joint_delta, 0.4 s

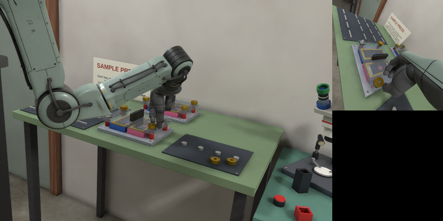R joints 48 7 108 38 -102 -64, 462 -228 65, 2 1 -100, 88 48 2, 24, tips 16 35 147, 31 77 150, 8 80 149, -13 51 68. Torso joints 667. Camera -491 -542 431, 91 27 -31, 31 -95 8

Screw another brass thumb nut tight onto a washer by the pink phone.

R519480527508469477507t503492502i500500500r500500500
